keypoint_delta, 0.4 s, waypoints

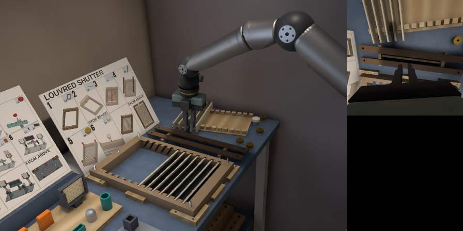R 13 575 1068, -4 100 6, 92 6 -38, 14. Base. Camera 1459, -3 45 89, 100 8 0

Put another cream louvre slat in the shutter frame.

R547511638508503485509499486
